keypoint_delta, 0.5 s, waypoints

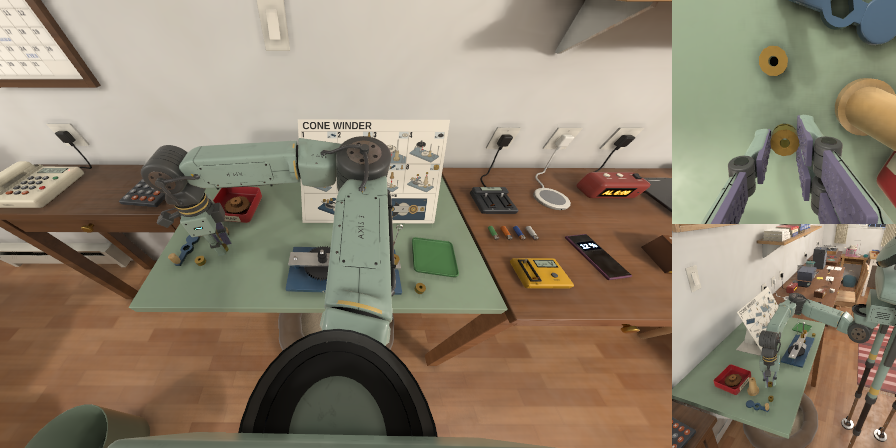R -313 498 357, 0 100 0, -27 0 96, 22. Base. Head 1 49. Camera 542, 0 75 66, 100 0 0

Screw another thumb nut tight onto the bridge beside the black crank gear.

R568456486519501519479501478 E500500
